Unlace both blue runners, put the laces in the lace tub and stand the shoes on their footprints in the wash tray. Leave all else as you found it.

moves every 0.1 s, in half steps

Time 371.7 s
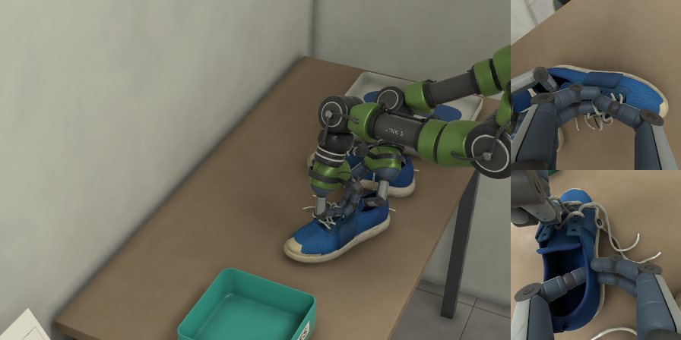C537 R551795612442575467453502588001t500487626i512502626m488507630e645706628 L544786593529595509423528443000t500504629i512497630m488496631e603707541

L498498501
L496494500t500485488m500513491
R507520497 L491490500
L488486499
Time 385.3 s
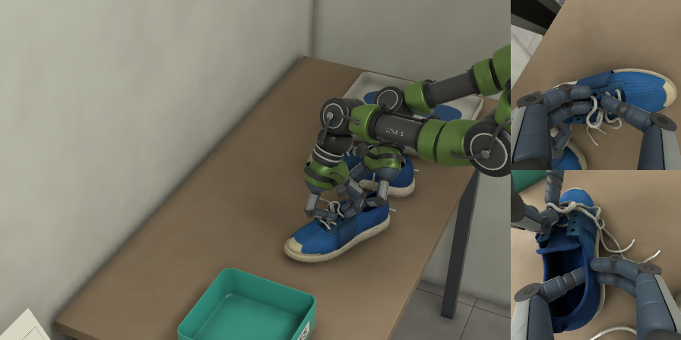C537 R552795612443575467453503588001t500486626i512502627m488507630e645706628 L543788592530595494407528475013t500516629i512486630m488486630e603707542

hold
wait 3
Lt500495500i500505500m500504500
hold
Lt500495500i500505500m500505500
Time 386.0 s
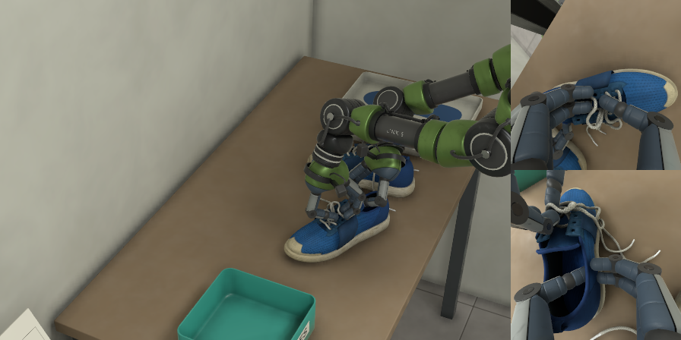C537 R552795612443575467453503588001t500486626i512502627m488507630e645706628 L543788592530595494407528475006t500512630i512489631m488489630e603707542

Lt500495500i500505500m500505500
Lt500495500i500505500m500505500
Lt500495500i500505500m500505500
Lt500495500i500505500m500505500
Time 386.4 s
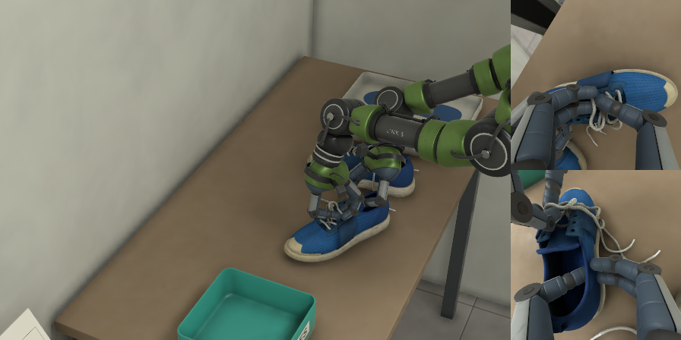C537 R552795612443575467453503588001t500486626i512502627m488507630e645706628 L543788592530595494407528475000t500507630i512494631m488493630e603707542

Lt500495500i500505500m500505500
Lt500495500i500505500m500505500
Lt500496497i500503498m500502498
Lt500489492i500508495m500508495
Lt500484487i500513491m500513492
Lt500483486i500514491m500514491
hold
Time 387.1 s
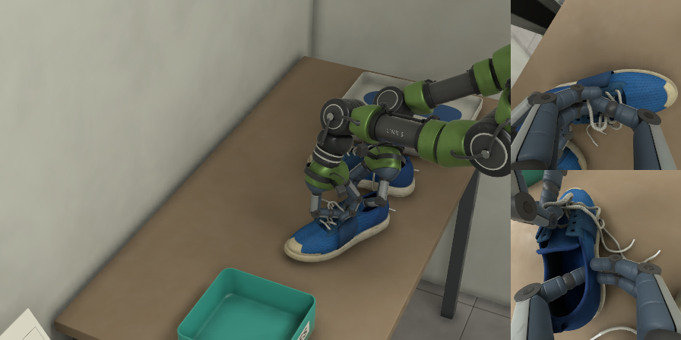C537 R552795612443575467453503588001t500486626i512502627m488507630e645706628 L543788592530595494407528475000t500501627i512499630m488499629e603707542

Lt500486489
Lm500511493
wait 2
L499498498
L497496499
L495492498
L493488499
L492484497
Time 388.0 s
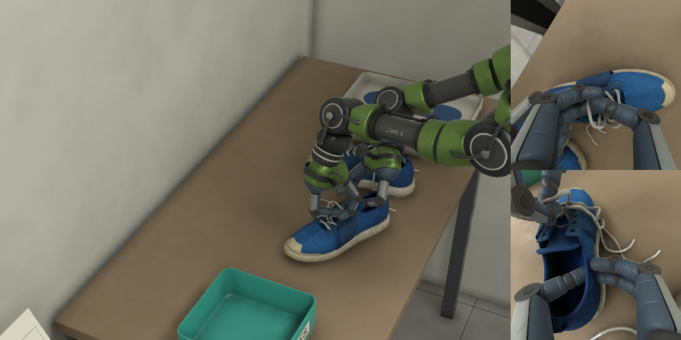C537 R552795612443575467453503588001t500486626i512502627m488507630e645706628 L542788591530595494407528475000t500500627i512500630m488499629e603707542

L489480496
L487476495
L484472494
L480468494
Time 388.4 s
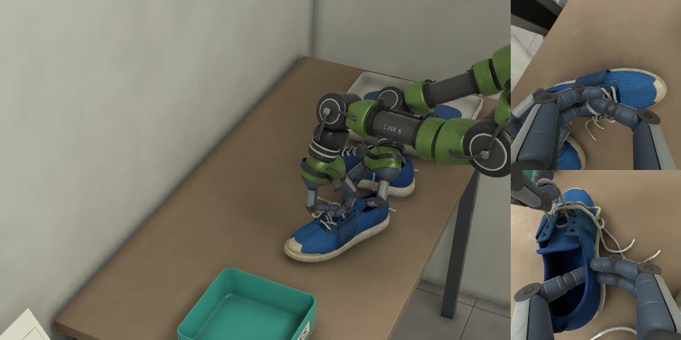C537 R552795612443575467453503588001t500486626i512502627m488507630e645706628 L540784591530595494407528475000t500500627i512500630m488499630e602707542

L475466494
L476466495m500512491
L481472497m500513490
Lt500487489i500512492m500514489
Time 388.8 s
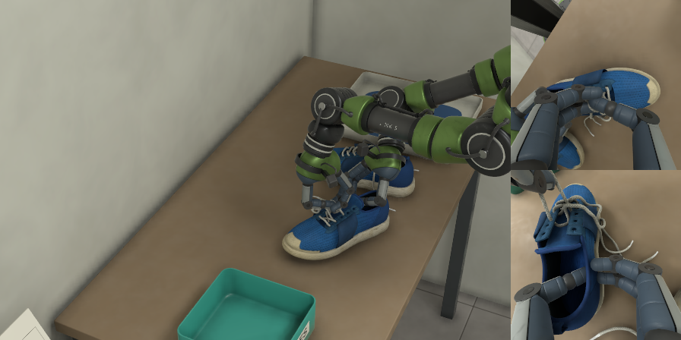C537 R551795612441574468453501588001t500487625i512502626m488507629e646706628 L538781590531595494407528475000t500500627i512500630m488497632e601706542

hold
hold
hold
hold
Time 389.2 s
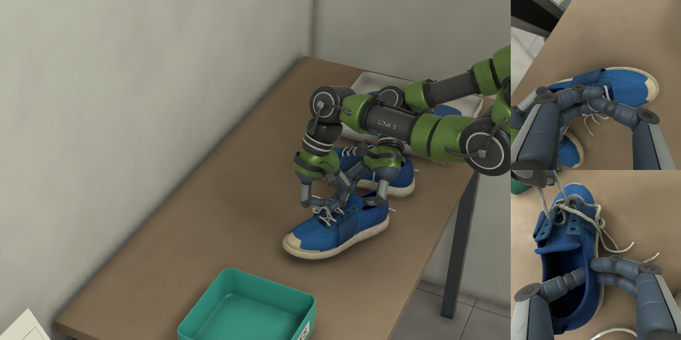C537 R551795612442574467452502588001t500487625i512502626m488507630e645706628 L538780590531595493407528475000t500500627i512500630m488497632e601706542

hold
hold
hold
hold
Lt500487489
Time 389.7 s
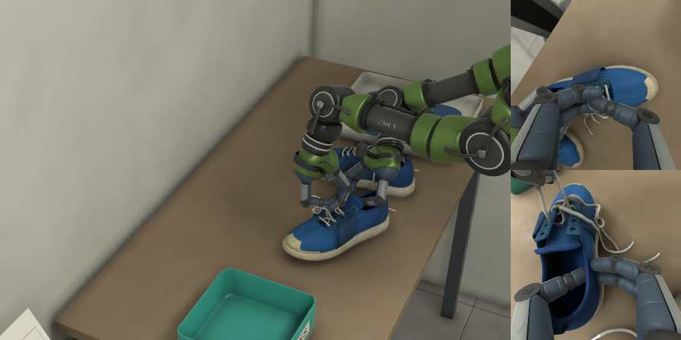C537 R551795612442574467452502588001t500487626i512502627m488507630e645706628 L537780590531595494407528475000t500500627i512500629m488497632e601706542

hold
L497492499
hold
hold
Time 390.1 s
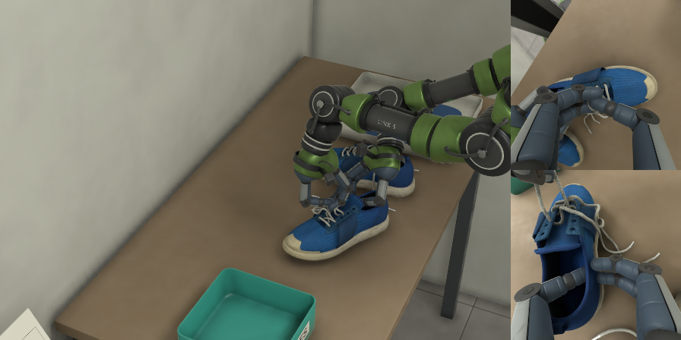C537 R551795612442574467453502588001t500487626i512502627m488507630e645706628 L537780590531595494407528475000t500500627i512500629m488497632e601706542

hold
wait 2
L496490500
L495484498
L491478495
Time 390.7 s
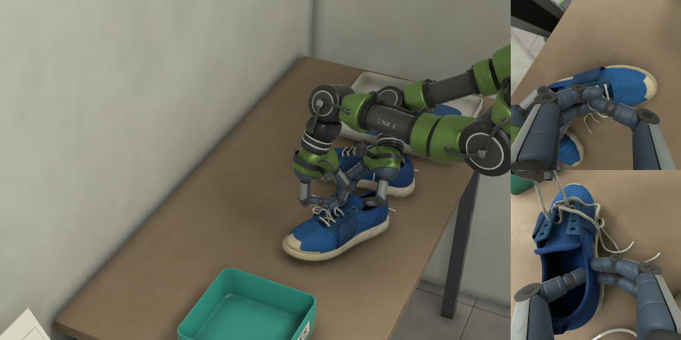C537 R551795612442574467453502588001t500487626i512503627m488507630e645706628 L537779590531595494407528475000t500500627i512500629m488497632e601706542

L489472494
L486466493
L481462493
L479458492t500487489m500515488
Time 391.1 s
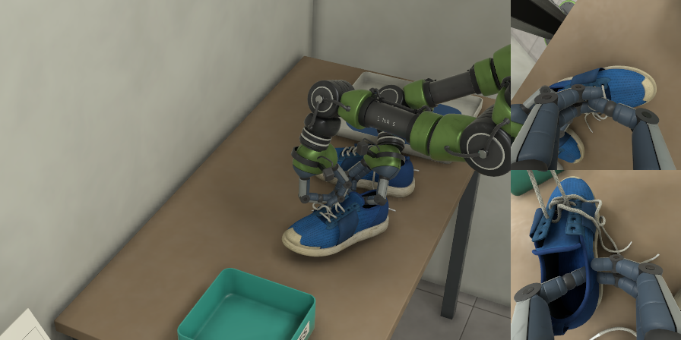C537 R551794612442574467452502588001t500487626i512503626m488507630e645706628 L537777589531595493407528475000t500499627i512500630m488497634e601706542

L476458491t500487489i500512492
L479462492m500517485
hold
hold
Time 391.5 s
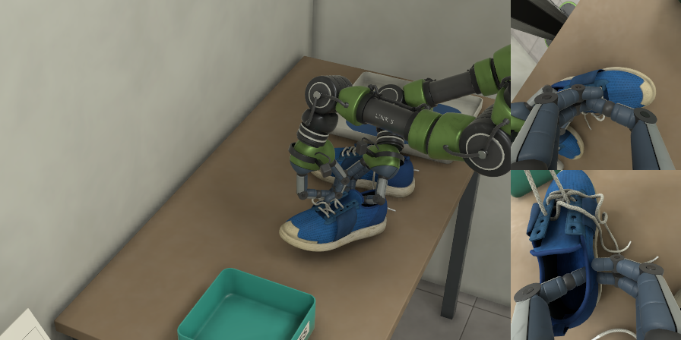C537 R550794612441574467453501588001t500487625i512504626m488506630e646706628 L535774588531595493407528475000t500497626i512500629m488494637e600706542

hold
hold
hold
hold
Lt500490491
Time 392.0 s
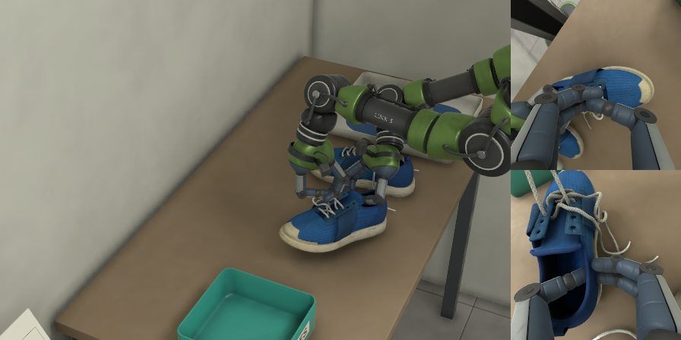C537 R550794612441574467452501588001t500487625i512504626m488506630e645706628 L534773588531595493407528475000t500497626i512500629m488494637e600706542

hold
hold
L493486499
hold
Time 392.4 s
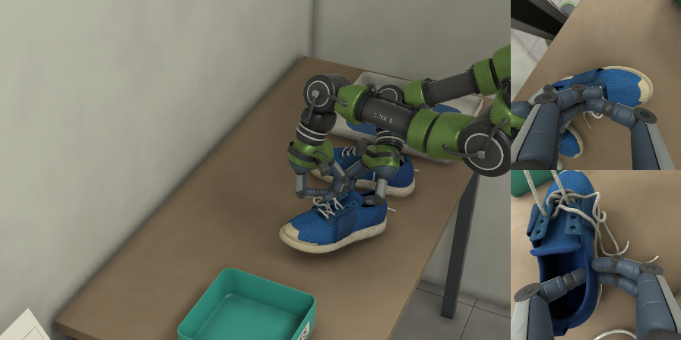C537 R550794611441574467453501588001t500487625i512504626m488506630e645706628 L534773588531595493407528475000t500497626i512500629m488495637e600706542

hold
hold
hold
hold
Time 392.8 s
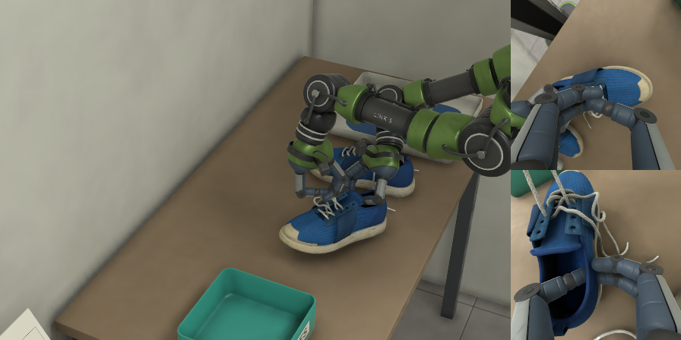C537 R550794611441574467453501588001t500487625i512504626m488506630e645706628 L534773588531595493407528475000t500497626i512500629m488495637e600706542

hold
hold
hold
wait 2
L500498500
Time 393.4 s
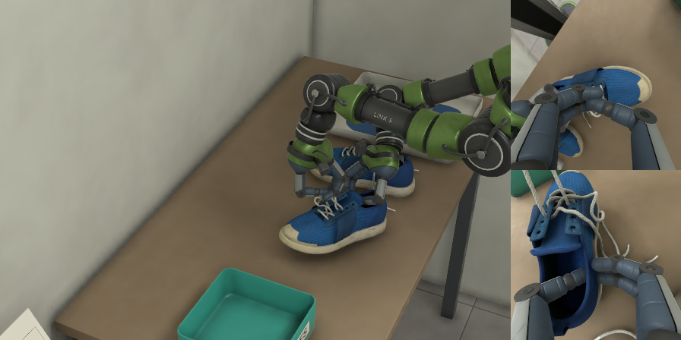C537 R550794611441574467453501588001t500487625i512504626m488506630e645706628 L534772588531595494407528475000t500496626i512500629m488495636e600706542

L505506502
L510514502
L512518503
L512514503
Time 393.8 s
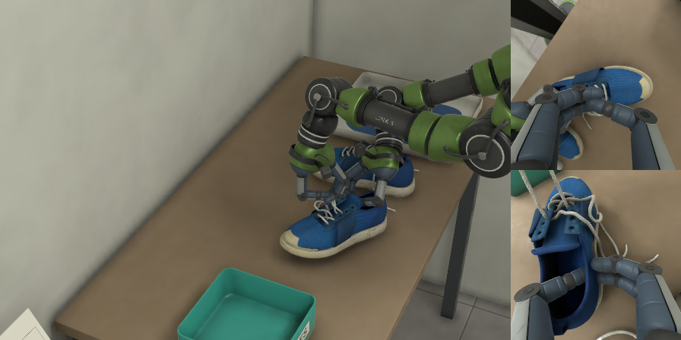C537 R550795611442575468453502588001t500487626i512503627m488507630e645706628 L535775588530595494407528475000t500496625i512501628m488496635e601706542

hold
Li500511494
L503500501
hold
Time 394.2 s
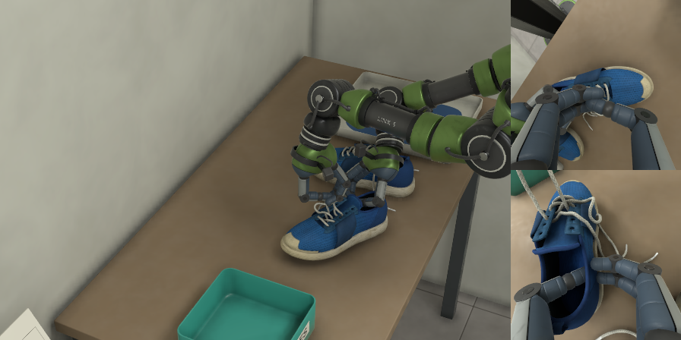C537 R550795611442575468454502589001t500487626i512502627m488507630e645706628 L536776588530595494407528475000t500496625i512501628m488496635e601706541

hold
hold
hold
L503500501m500516489
L504502500t500496496i500504497m500509492
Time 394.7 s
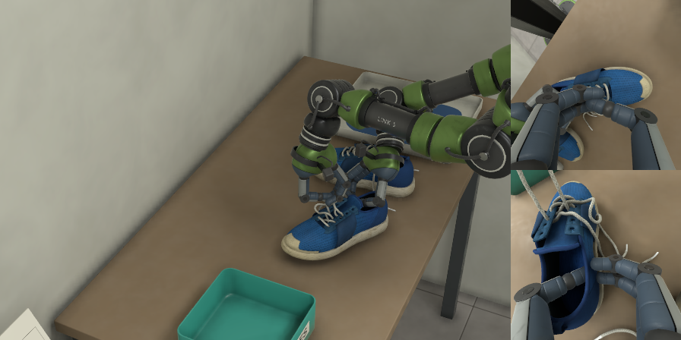C537 R551795611442575468454502589001t500486626i512502627m488507629e645706628 L536776589530595494407528475000t500496625i512502628m488496635e601706541

L506502499t500513502i500489501m500493498
L507498501t500526504i500480502m500480499
L508482503i500476503m500482497
L508468507502498499500t500521505m500481496
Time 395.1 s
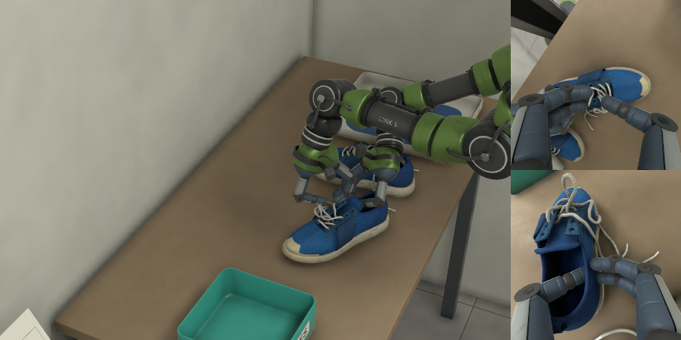C537 R551796611443575468454502589001t500486626i512502627m488507629e645706628 L537775589530595494407528475019t500518628i512483630m488481633e602707541

L504468509507490497500t500512502i500488501m500491497
L499478512512482492500t500506501m500495499
L492496512518472487500m500499500
L491514513522466486500
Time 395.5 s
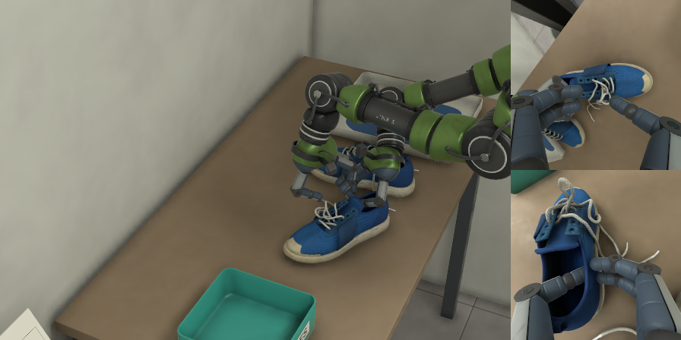C537 R551796612443575467453503588001t500486627i512502627m488507629e645706628 L537772591534594504411534468034t500526630i512475631m488474630e601707541

L491524513525460482500m500501500
L490528511526460484500
L493520508518470487500
hold
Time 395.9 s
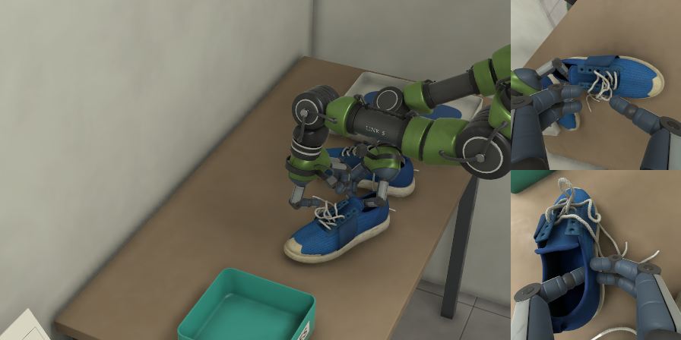C537 R551796612443575467453503588001t500486627i512502627m488507629e645706628 L535776593539589523422545457034t500526630i512475631m488475630e598706540

hold
hold
hold
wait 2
L511512495490488502500t500496500i500504500m500504500
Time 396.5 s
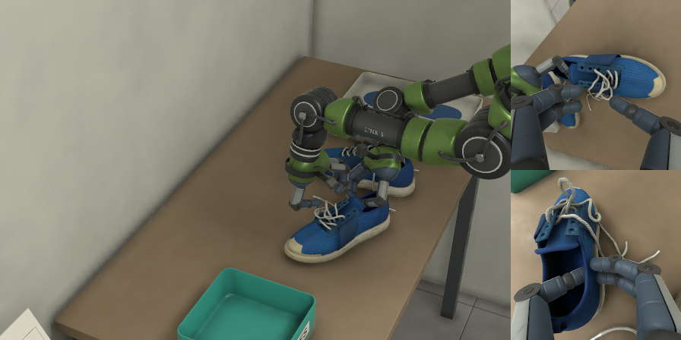C537 R552796612443575467453503588001t500486627i512502627m488507629e645706628 L535776593540589524423546456034t500526630i512475631m488475630e598706540

L522524490479476507500t500488500i500511500m500511500
L531534486471466509500t500495498i500503499m500503499
L533538485469462509500t500498500i500502500m500502500
L532540488473468508500t500498500i500502500m500502500
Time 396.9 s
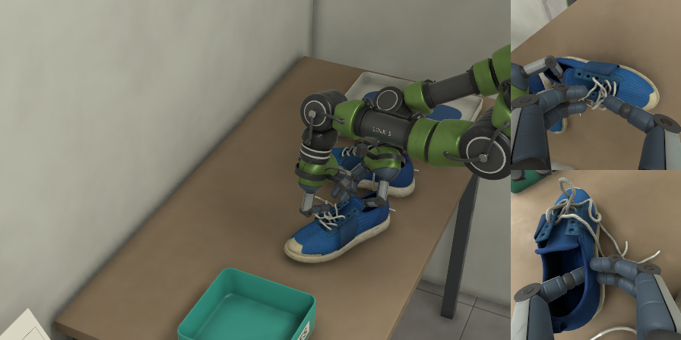C537 R552796612443575467453503588001t500486627i512502627m488507629e645706628 L539780591533593518430537439022t500519629i512481630m488481630e600706541

L527542492478476505500t500492497i500506498m500506498
L523544496486486504500t500497500i500503500m500503500
L518544501t500499500i500501500
L512532501t500494497i500505498m500505498
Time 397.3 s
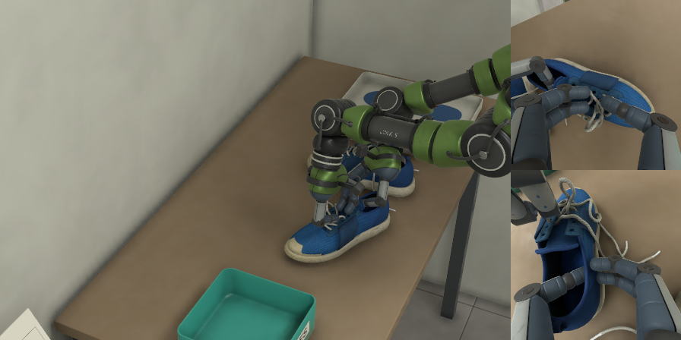C537 R552796612443575467453503588001t500486627i512502627m488507630e645706628 L543787590529595512436529429014t500515628i512484630m488484630e601706542

L505518502t500499501i500502501m500502501
Lt500496498i500503499m500503499
Lt500503503i500500502m500500502
hold
Lt500502502
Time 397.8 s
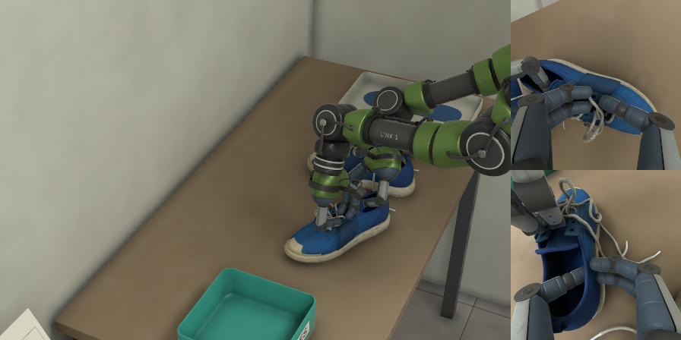C537 R552796612443575467453503588001t500486627i512502627m488507630e645706628 L543790591529595512436529429010t500514629i512487631m488487631e601706542

Lt500496500i500505500m500505500
Lt500495500
Lt500495500i500505500m500505500
Lt500495500i500505500m500505500
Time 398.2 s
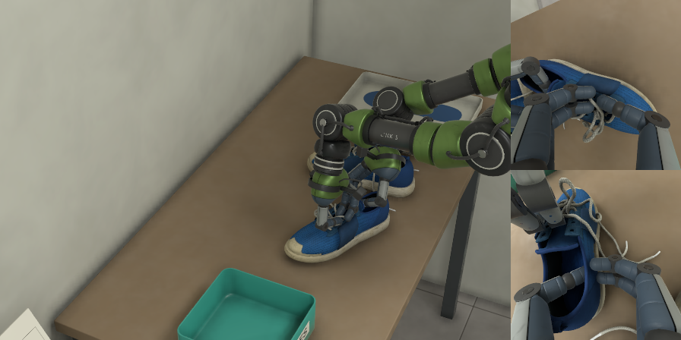C537 R552796612443575467453503588001t500486627i512501627m488507630e645706628 L543790591529595512436529429002t500510629i512491631m488491631e601706542

Lt500495500i500505500m500505500
Lt500495500i500505500m500505500
Lt500500499i500505500m500506500
Lt500499499i500501500m500502499
Lt500495497i500503498m500504497
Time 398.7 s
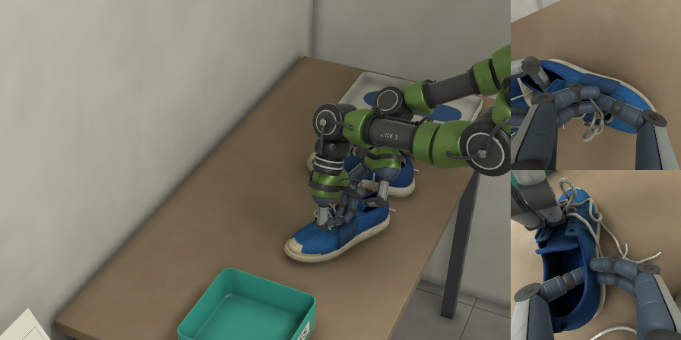C537 R552796612443575467453503588001t500486627i512501627m488507630e645706628 L543790591529595512436529429000t500508630i512497631m488494632e601706542

Lt500493497m500504497
hold
Lm500504498
hold
Lt500495497i500503498m500505497
hold
Lt500494496
L500498500503498503500i500504498m500506497
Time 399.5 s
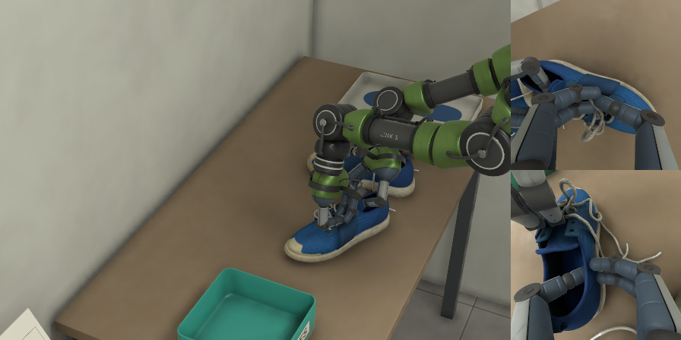C537 R552796612443575467453503588001t500486627i512501627m488507630e645706628 L543790591529595512436529429000t500505629i512497630m488495631e601706542

L499494498509496509500t500493496
L497490497517492519500t500493495i500504497m500507496
L494484496523488527500i500505497
L492478497527488530500t500492495
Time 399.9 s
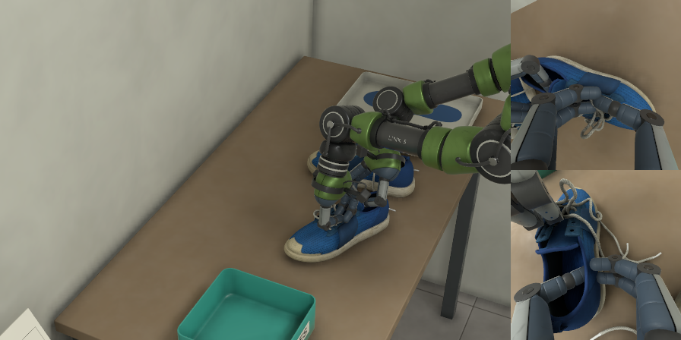C537 R552796612443575467453503588001t500486627i512501627m488507630e645706628 L543789591521596520436529428000t500505629i512498629m488495631e606708538

L488468497527488532500t500492494m500508495
L481458497524490524500t500492494i500506497
L475448498516492517500t500492494m500509494
L470440501t500491494i500507496
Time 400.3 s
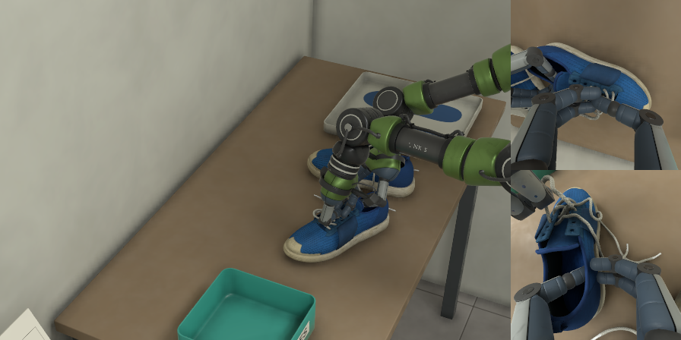C537 R551796612443575467453503588001t500486627i512502627m488507630e645706628 L542785591507595532436529428000t500503628i512498630m488494632e614710531

L464436503m500510494
L462438508t500491494
L457436517i500508495m500508495
L452438524t500500501i500501500m500500499
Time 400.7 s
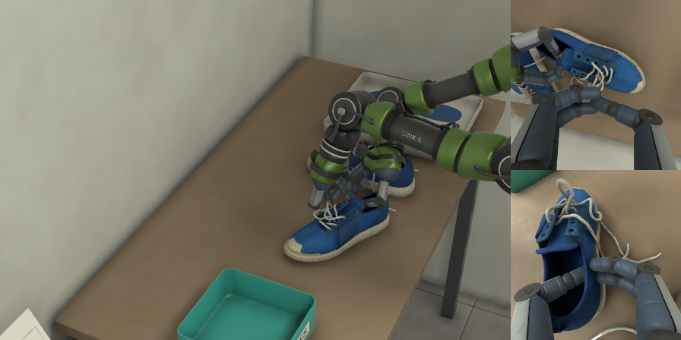C537 R552796612443575467453503588001t500486627i512501627m488507630e645706628 L536775591504594534437529428000t500502627i512498629m488498630e611710532

L448440530t500501501i500500501m500500499
L456452529i500501500
L471470519t500498499m500502499
Lt500499499i500501499
